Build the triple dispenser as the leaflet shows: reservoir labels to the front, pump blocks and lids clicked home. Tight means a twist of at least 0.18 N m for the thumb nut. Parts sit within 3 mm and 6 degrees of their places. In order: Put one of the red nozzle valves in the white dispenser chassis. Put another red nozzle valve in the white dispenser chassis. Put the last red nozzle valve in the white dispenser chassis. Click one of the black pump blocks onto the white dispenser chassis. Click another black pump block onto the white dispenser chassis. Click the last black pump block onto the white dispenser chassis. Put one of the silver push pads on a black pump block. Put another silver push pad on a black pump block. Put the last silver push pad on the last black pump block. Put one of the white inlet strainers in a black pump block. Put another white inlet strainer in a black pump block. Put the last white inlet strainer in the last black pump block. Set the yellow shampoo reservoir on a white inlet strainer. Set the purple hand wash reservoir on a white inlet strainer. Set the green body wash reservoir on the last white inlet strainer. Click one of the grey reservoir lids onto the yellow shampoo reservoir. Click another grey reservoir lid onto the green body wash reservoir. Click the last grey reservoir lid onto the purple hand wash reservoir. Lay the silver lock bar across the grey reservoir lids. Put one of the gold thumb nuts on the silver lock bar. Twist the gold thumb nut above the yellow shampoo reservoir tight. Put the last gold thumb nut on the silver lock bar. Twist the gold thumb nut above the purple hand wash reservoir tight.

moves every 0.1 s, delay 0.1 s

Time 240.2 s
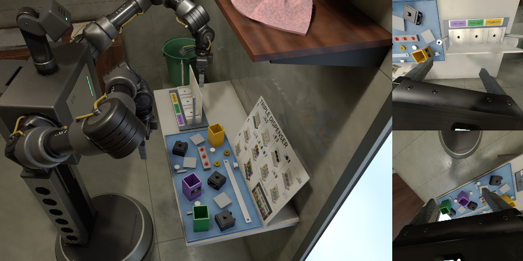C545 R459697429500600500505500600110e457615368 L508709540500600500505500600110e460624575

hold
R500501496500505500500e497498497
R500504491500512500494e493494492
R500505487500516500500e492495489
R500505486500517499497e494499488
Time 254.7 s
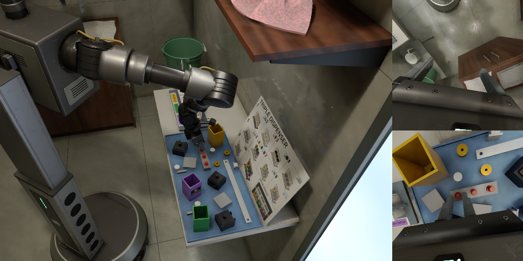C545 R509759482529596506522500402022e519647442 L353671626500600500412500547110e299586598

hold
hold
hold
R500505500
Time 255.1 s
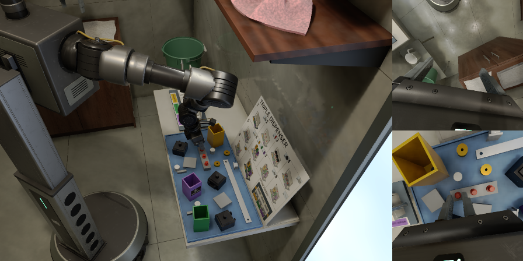C545 R509759482529596506522500402022e519647442 L353671626500600500412500547110e299586598

R500510500
R500510500
R500506501
R500504500
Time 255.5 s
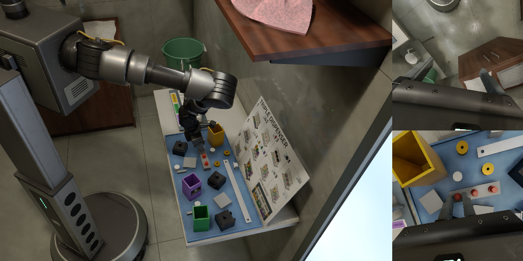C545 R509763482529596506522500402022e519649443 L353671626500600500412500547110e299586598

R499504500
hold
hold
hold
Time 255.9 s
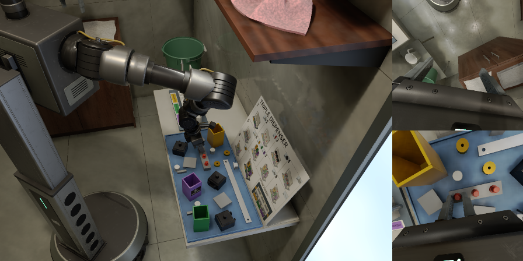C545 R509764482529596506522500402022e518650443 L353671626500600500412500547110e299586598

R500500500500500500478
hold
hold
hold
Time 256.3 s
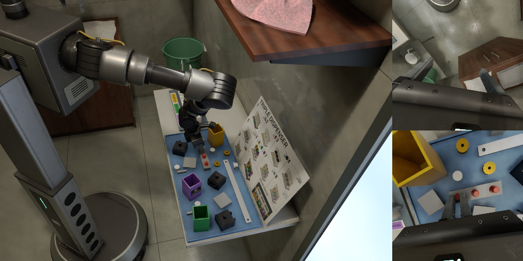C545 R509764482529596506522500402012e518650443 L353671626500600500412500547110e299586598

hold
hold
R500496500
R500490500
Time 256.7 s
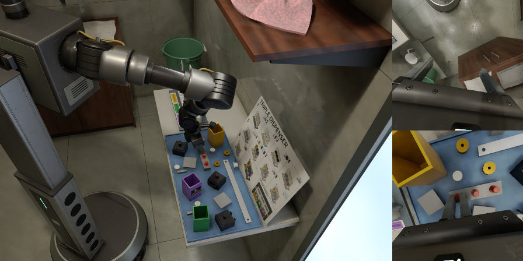C545 R509764482529596506522500402011e518650443 L353671626500600500412500547110e299586598

R500483502
R499479505
R495481515
R489486530
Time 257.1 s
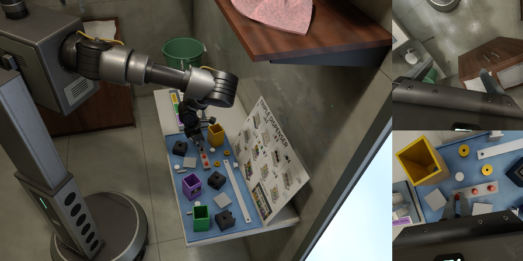C545 R509757483529596507522500402011e519647442 L353671626500600500412500547110e299586598

R482491543
R478494550e496507563
R475495551e492506566
R473494550e487505565
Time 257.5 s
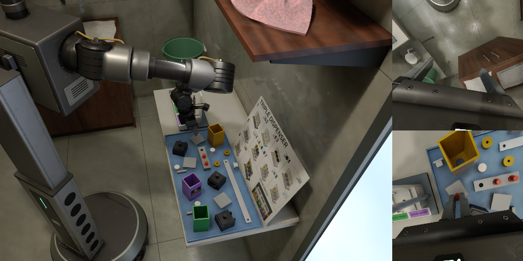C545 R501753501528596507522500402011e519648459 L353671626500600500412500547110e299586598

R472494548e484504561
R473493549
R475493550
R479493551
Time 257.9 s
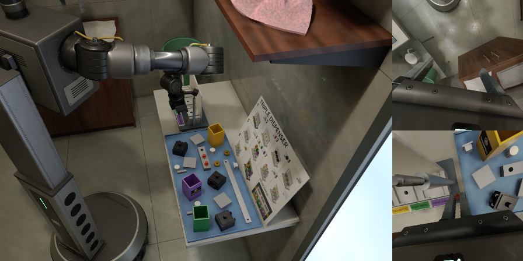C545 R490750522529596506522500402011e513650485 L353671626500600500412500547110e299586598

R485494552 L500500500
R492494554
R502496552
R512498548
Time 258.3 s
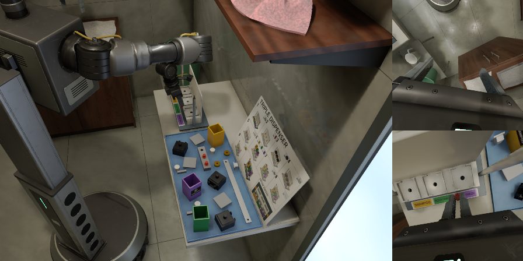C545 R485748544529596506522499402011e504650503 L353671626500600500412500547110e299586598

R516503539e488496517
R516508527e490501512
R512511515
R506512505
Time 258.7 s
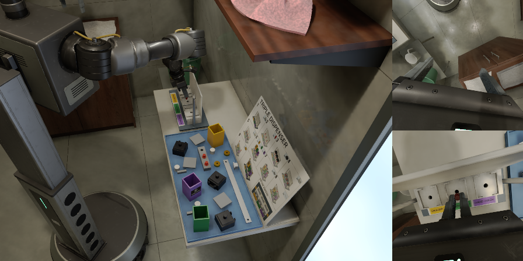C545 R491750559529596506522499402011e498649511 L353671626500600500412500547110e299586598

R501509501
hold
hold
hold
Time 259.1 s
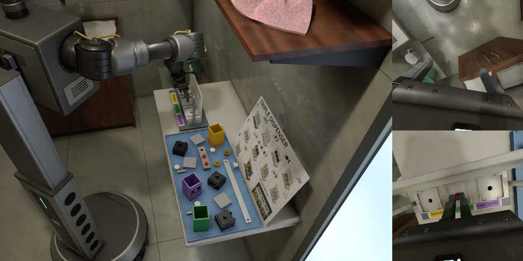C545 R492753560529596506522500402011e497652512 L353671626500600500412500547110e299586598

R500502499
R500504499
R500506499
R500506500
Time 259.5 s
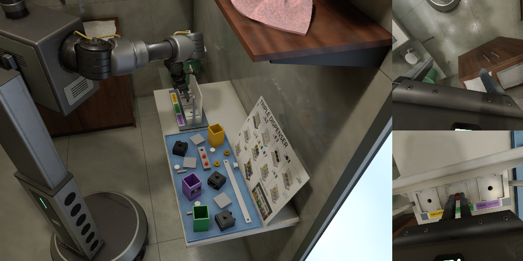C545 R492754559529596506522500402011e497652511 L353671626500600500412500547110e299586598

R500506500
R500505500
R500505500
R500505500
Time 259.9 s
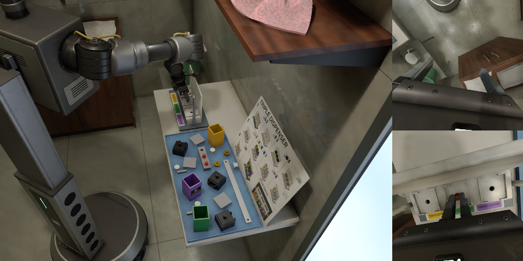C545 R492757559529596506522500402011e496654512 L353671626500600500412500547110e299586598

R500505500
R500505500
hold
hold
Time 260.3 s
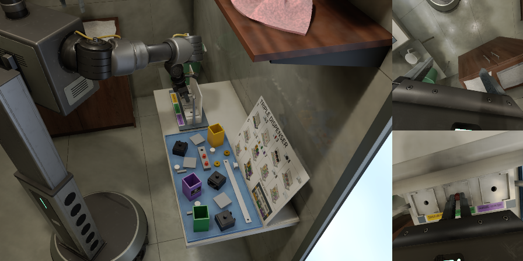C545 R492758560529596506522500402011e495655512 L353671626500600500412500547110e299586598

hold
R500501499500500500510
R500500499500500500508
hold
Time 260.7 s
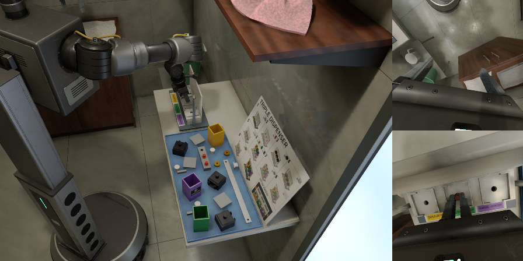C545 R492758560529596507522500402011e495655512 L353671626500600500412500547110e299586598

hold
hold
hold
R499497500
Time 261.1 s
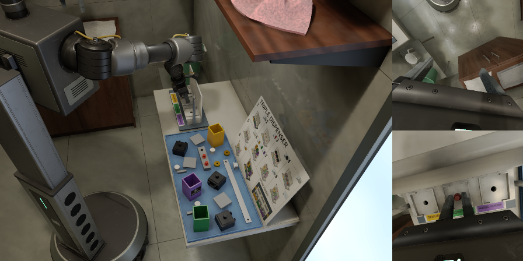C545 R492759559529596506522500402019e495655512 L353671626500600500412500547110e299586598

R498491500
R494486497
R490483492
R485485481
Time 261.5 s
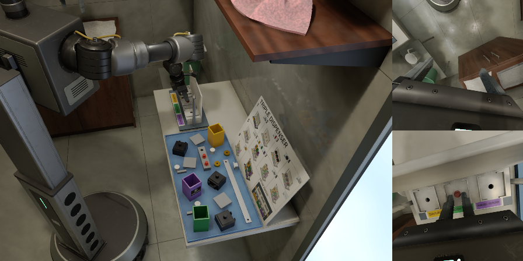C545 R490755558529596507522500402019e496654511 L353671626500600500412500547110e299586598

R481491467500500499500
R484497455e512499485
R491500449500500498500
R501501447500500498500
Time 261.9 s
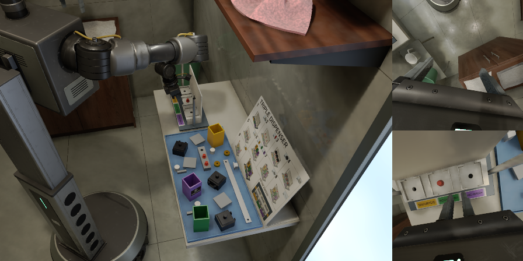C545 R484751544530595507522500402019e500652507 L352671626500600500412500547110e299586598

R509502446500500498500
R516503448500500498500
R519503450500500498500
R522503450500500498500
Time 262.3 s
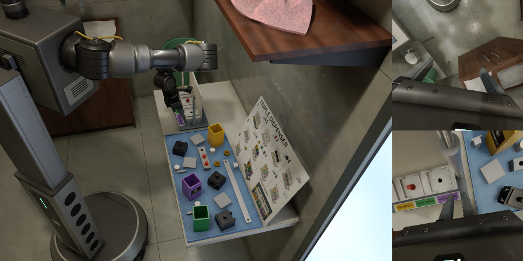C545 R487752525533594508522500402019e508653494 L353671626500600500412500547110e299586598

R524502451500500498500
R526502451500500498503e517494447
R526502451500500498500e515492443
R526502452501500498500e512491436
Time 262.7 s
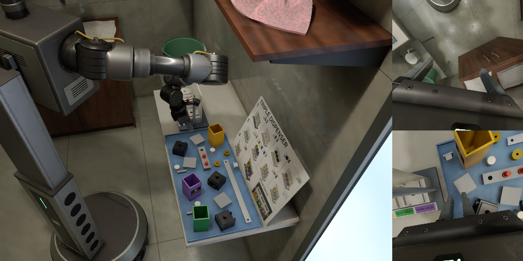C545 R497753502536593508522500402022e516652474 L353671626500600500412500547110e299586598

R525502452501500498500e508490432
R523502452501500498500e503488433
R520502455501500498500
R516505462
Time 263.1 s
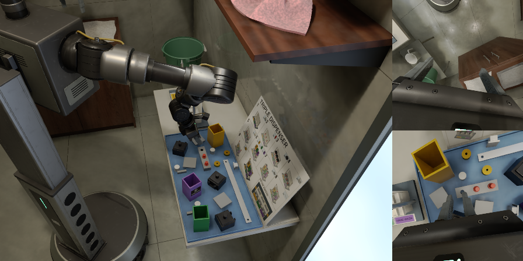C545 R507754482539592509522500402022e519648447 L353671626500600500412500547110e299586598

R511509471
R506511483
R502511494e497506492
R500508499
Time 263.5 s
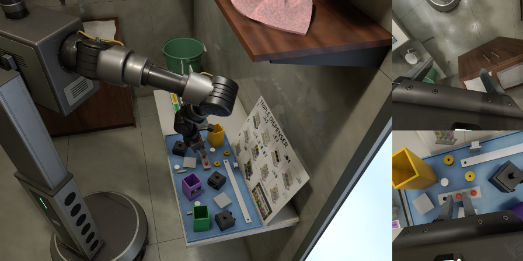C545 R511758472539591509522500402022e518645432 L353671625500600500412500547110e299586598

R500504500500500499500
hold
R499500500
hold
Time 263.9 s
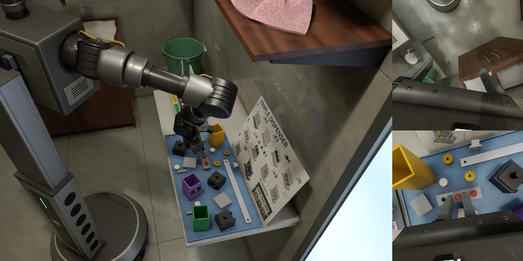C545 R511759472540591509522500402022e517647431 L353671626500600500412500547110e299586598

hold
hold
R500500501
hold
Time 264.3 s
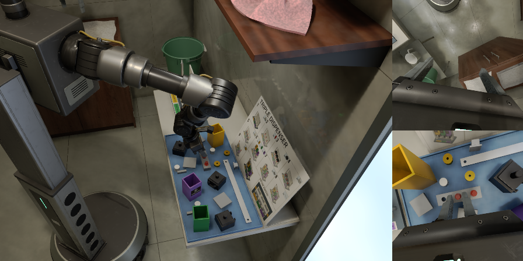C545 R511759472540591509522500402022e517647431 L353671626500600500412500547110e299586598

hold
hold
R500505500
R500509501
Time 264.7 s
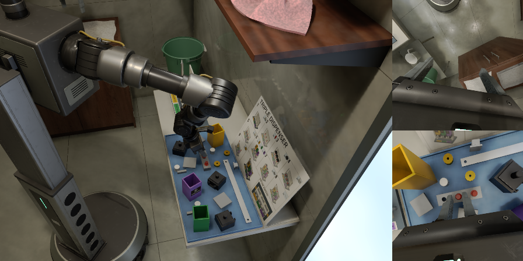C545 R511759472540591509522500402022e517647432 L353671626500600500412500547110e299586598

R499509500
R500507501
R500505500
R500504500
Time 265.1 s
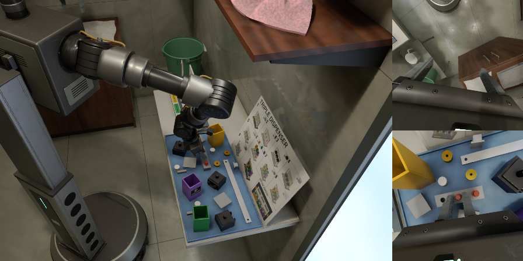C545 R511763472540591509522500402022e517650433 L353671626500600500412500547110e299586598

hold
R500501500
hold
R500500500500500500478
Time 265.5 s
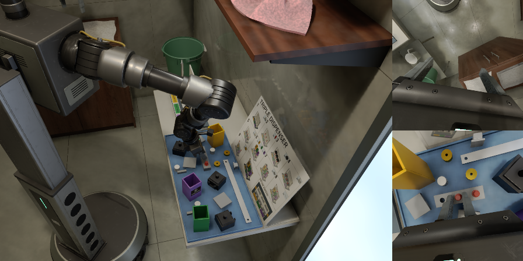C545 R511764472540591509522500402022e517650434 L353671626500600500412500547110e299586598

hold
hold
hold
hold
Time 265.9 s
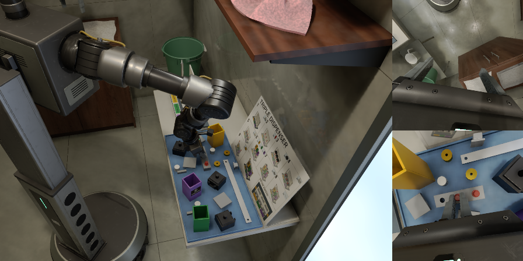C545 R511764472540591509522500402012e517650434 L353671626500600500412500547110e299586598

hold
R500497500
R500491500
R499483502
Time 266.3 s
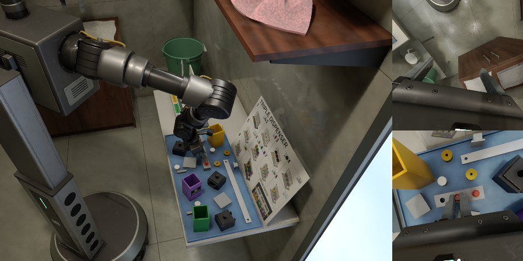C545 R511763472540591509522500402011e517650434 L353671626500600500412500547110e299586598

R498477504
R494476515
R489479530
R485484543
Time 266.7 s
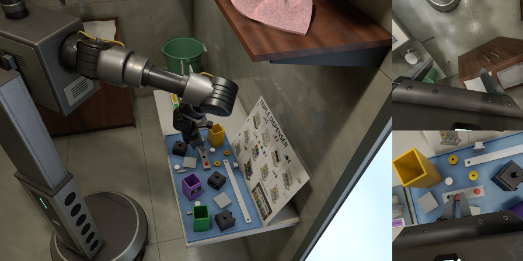C545 R509754476540591510522501402011e518646432 L353670625500600500412500547110e299586598

R482489549
R480492551e498511576
R478494551e493509577
R478496551e488506574
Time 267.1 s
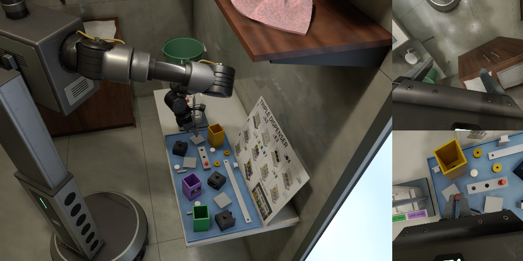C545 R502749496540591510522501402011e519650456 L353671626500600500412500547110e299586598

R477497551e483499574
R477497550500500500500e479490572
R478497550e476489564
R479498551e474494554
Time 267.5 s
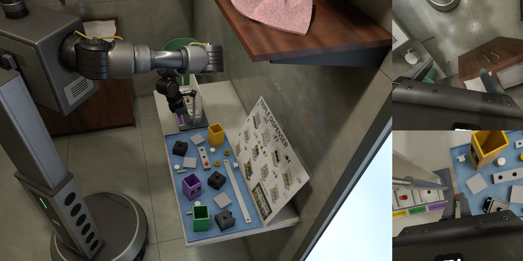C545 R494748514540591509522500402011e512650486 L353671626500600500412500547110e299586598

R479499551e472493550
R480499551e470491547
R482498552e470493541
R485498551
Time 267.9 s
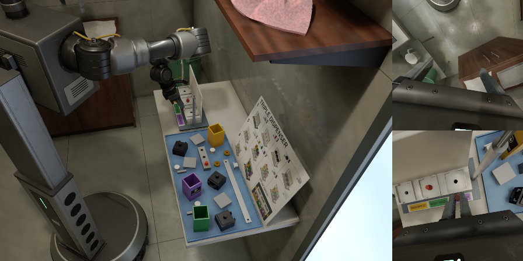C545 R485748538540591509522500402011e501647508 L353671626500600500412500547110e299586598

R488499553
R493500554
R498500554
R505500551
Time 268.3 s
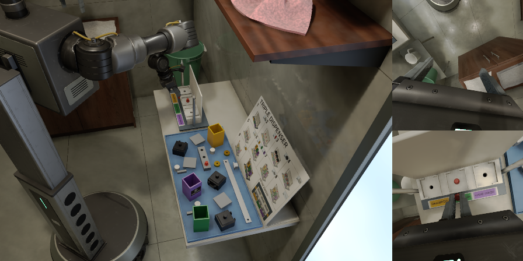C545 R481747561540591509522500402011e490647521 L353671626500600500412500547110e299586598

R511501545
R514505537
R514509526
R510512513
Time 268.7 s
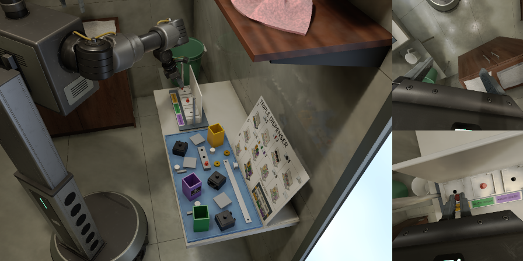C545 R485749578540591509522500402011e480648528 L352671626500600500412500547110e299586598

R506512504
R502508500
hold
hold
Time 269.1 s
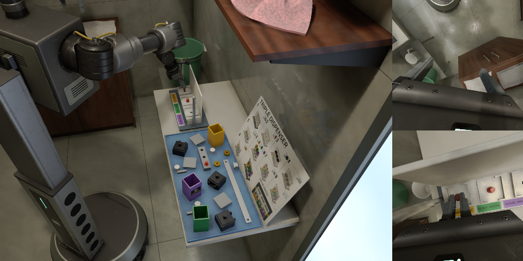C545 R487753580540591509522500402011e477652529 L353671626500600500412500547110e299586598

hold
hold
R501502500
R501504500
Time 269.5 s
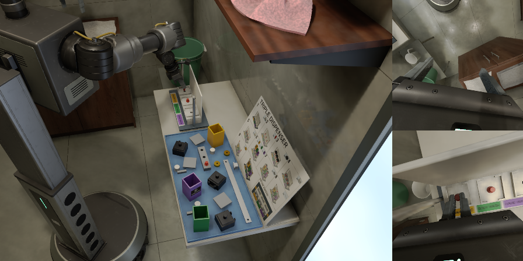C545 R487753580540591509522500402011e477652529 L353671626500600500412500547110e299586598

R500505500
R500505500
R501506499
R501506499
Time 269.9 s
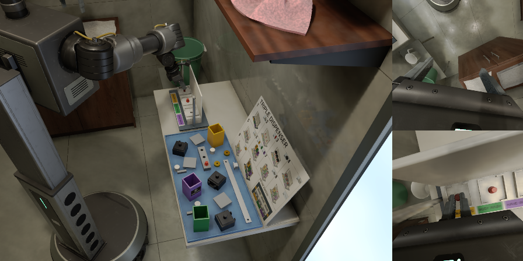C545 R487755580540591509522500402011e476653529 L353671626500600500412500547110e299586598

R500506500
R499506500
R500505500
R500504500
